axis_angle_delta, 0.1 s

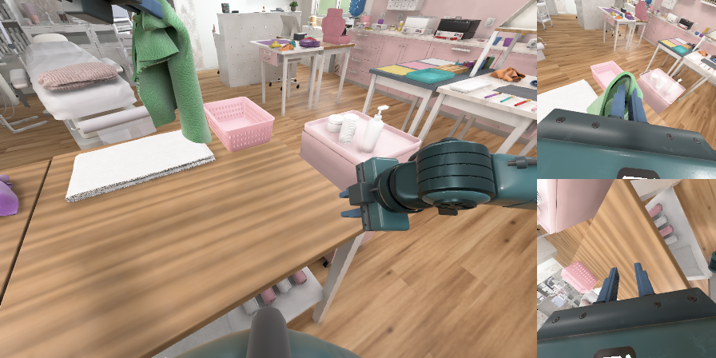R 411 -158 931, 55 20 -81, -83 0 -56, 28. L 526 181 1236, 90 -26 -36, -27 -96 2, 8. Base. Head 0 40. Camera 114 0 1247, 77 0 -64, 0 -100 0

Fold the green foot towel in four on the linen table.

right position: 0.0 0.0 0.0
left position: 0.6 -4.5 -0.3; rotation: 0.00 0.02 -1.00 3.5; gripper: 0.5
base: 0.0 0.0 0.0
